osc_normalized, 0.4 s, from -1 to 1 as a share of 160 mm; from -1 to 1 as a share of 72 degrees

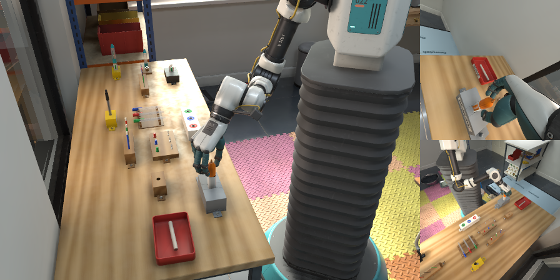R 414 -365 122, 0 0 -100, 94 -33 0, 34, tips 15 22 124, 24 71 125, 7 71 126, -10 41 64, -22 40 58. Base. Camera 1201 -44 804, -76 -31 -57, -37 93 -1

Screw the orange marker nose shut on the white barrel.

[0.005, 0.002, 0.000, -0.002, -0.001, 0.558, 0.30, 0.000, 0.000, 0.000, 0.000, 0.000, 0.000, 0.000, 0.000, 0.000, 0.000, -0.006, 0.012, 0.000, 0.000, 0.000, 0.000, 0.000, 0.000]
